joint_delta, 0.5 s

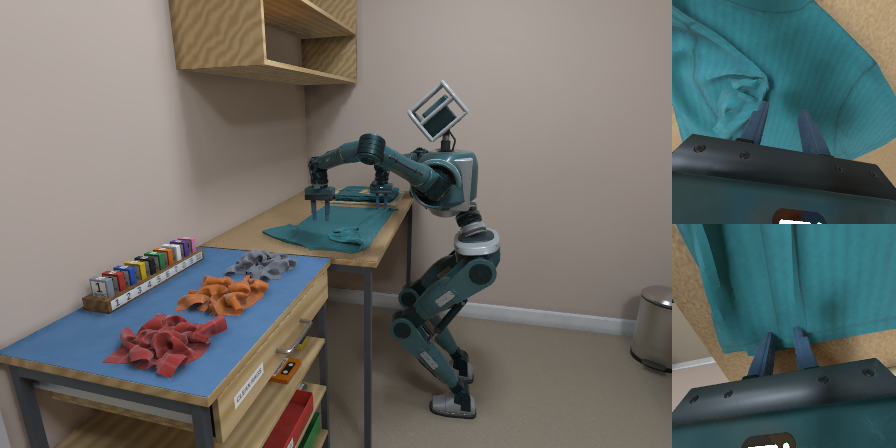R joints 96 70 -97 131 -89 88 -28, 336 -260 817, -1 0 -100, 100 -1 -1, 25. L joints -50 139 46 96 119 -74 -52, 480 254 889, -1 0 -100, 100 -1 -1, 41. Torso joints 253. Base. Camera -39 1737 1303, 28 -92 -27, -96 -29 -2

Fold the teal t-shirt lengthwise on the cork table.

R497500498500496497500488 L500500500500500500500500
